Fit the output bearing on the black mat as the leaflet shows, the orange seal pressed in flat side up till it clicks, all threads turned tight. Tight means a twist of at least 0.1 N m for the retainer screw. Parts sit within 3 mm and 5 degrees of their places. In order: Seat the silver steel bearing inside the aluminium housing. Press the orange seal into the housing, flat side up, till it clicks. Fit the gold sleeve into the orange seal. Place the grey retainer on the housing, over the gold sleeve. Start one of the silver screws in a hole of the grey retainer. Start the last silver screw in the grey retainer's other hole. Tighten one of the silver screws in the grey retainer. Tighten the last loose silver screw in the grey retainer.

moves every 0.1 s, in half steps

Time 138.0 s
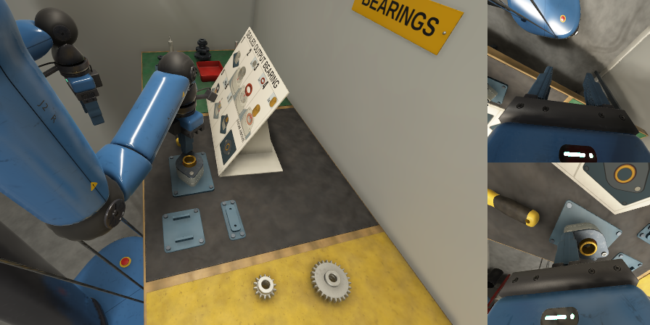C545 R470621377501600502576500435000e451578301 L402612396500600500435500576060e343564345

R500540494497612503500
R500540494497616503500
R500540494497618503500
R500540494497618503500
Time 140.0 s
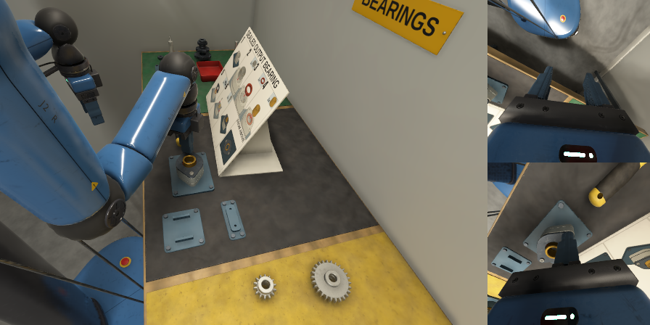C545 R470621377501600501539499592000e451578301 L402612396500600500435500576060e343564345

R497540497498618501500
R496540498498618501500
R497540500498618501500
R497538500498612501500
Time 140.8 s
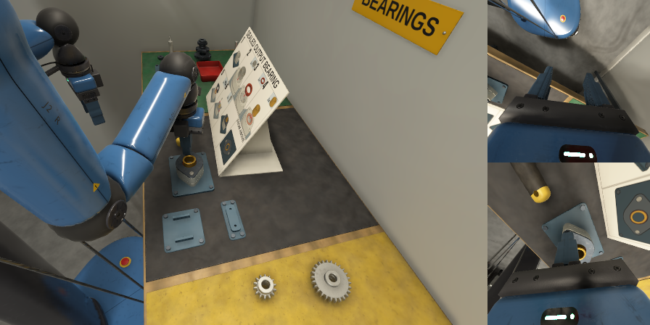C545 R470621376500600500600500498000e451578301 L403612396500600500435500576060e343564345

R498494507500502500500
R498494501
hold
hold
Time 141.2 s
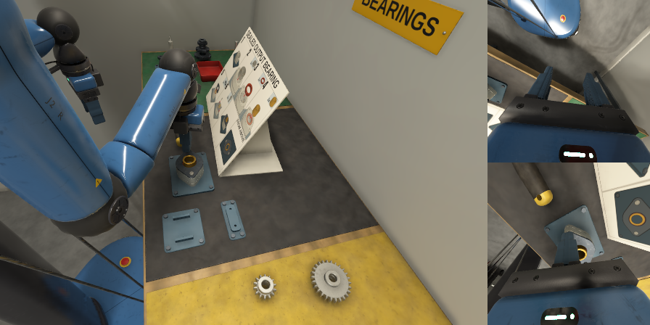C545 R470620377500600500600500497000e451578301 L403612397500600500435500576060e343564345

hold
hold
R501502502
R501504502
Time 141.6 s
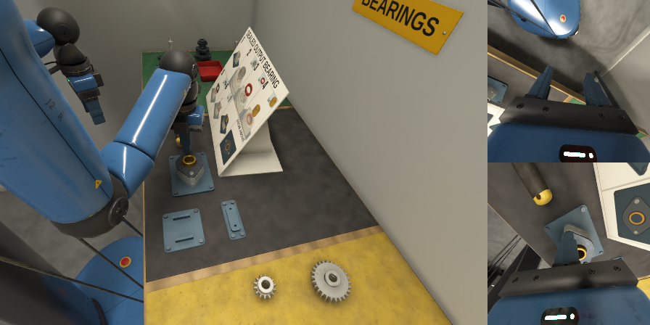C545 R470620377500600500600500497000e451578301 L403612396500600500435500576060e343564345

hold
hold
hold
R500488500
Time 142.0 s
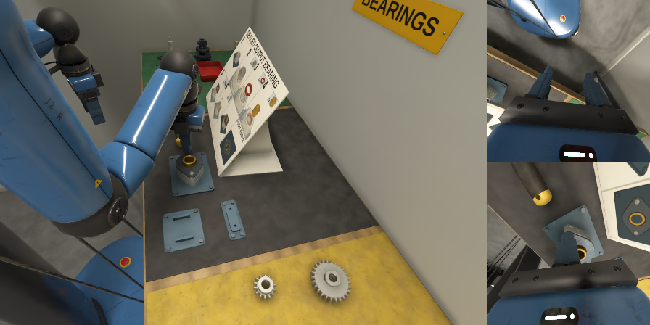C545 R470620377500600500600500497000e451578301 L403612396500600500435500576060e343564345

R500478497500500500540
R499484480500500500540
R496496459500500500540
R493500434500500500540
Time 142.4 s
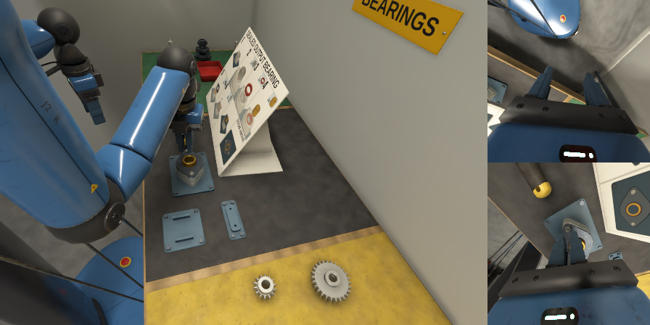C545 R470617373500600500600500497019e450578298 L403612397500600500435500576060e343564345

R492502417500500500531
R491502410
R490500409
R491500410
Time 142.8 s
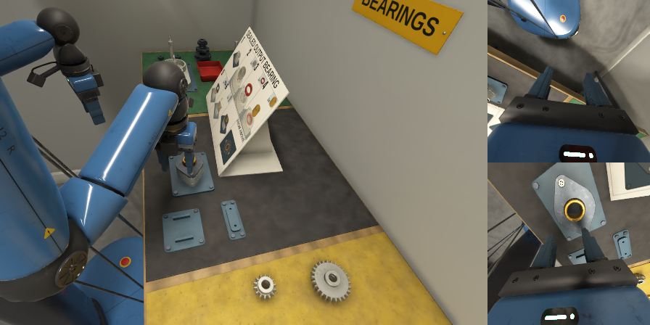C545 R468617353500600500600500497050e444576279 L403612396500600500435500576060e343564345

R489502411
R490502416
R493500424
R495500446
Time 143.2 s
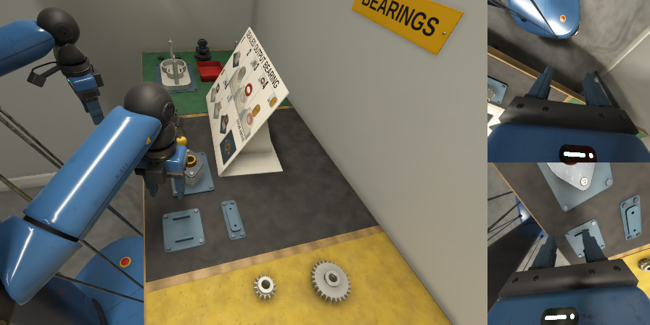C545 R466617335500600500600500497050e435571262 L403612396500600500435500576060e343564345

R497500469
R498500486
hold
hold
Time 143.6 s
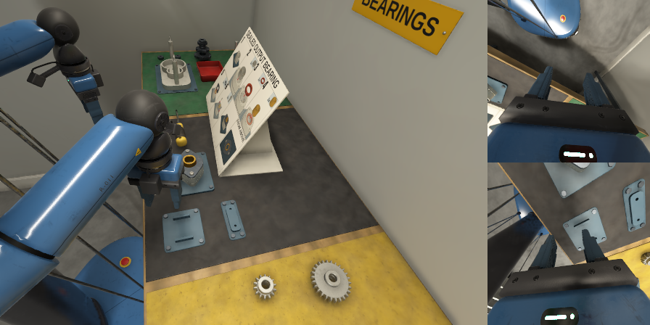C545 R465617330500600500600500497050e432569258 L403612396500600500435500576060e343564345

hold
hold
hold
hold
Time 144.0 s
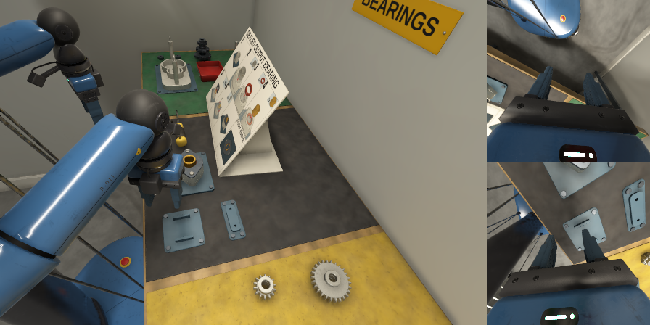C545 R465617330500600500600500497050e432569258 L403612396500600500435500576060e343564345

hold
hold
hold
hold
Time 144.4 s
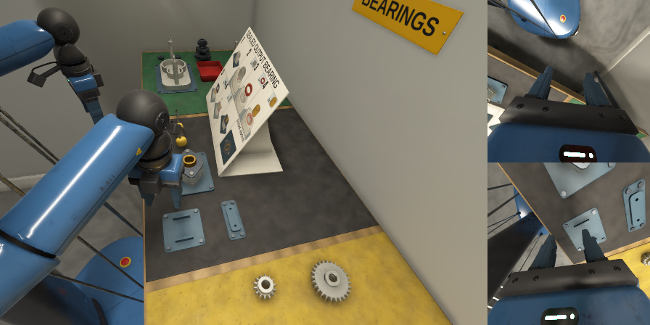C545 R465617330500600500600500497050e432569258 L403612396500600500435500576060e343564345

done
